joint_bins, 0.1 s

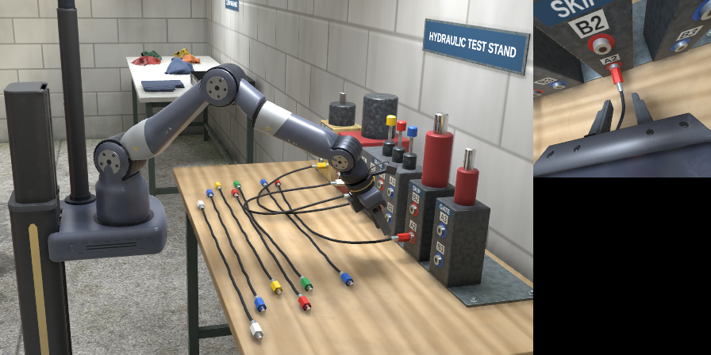R joints 31 59 51 21 46 -43, 687 -315 96, 49 0 -87, 0 -100 0, 36. Torso joints 515. Base. Camera 47 -1688 694, 23 92 -30, 97 -23 2

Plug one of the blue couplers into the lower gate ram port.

130 116 145 125 120 136 83 128 128 128 128
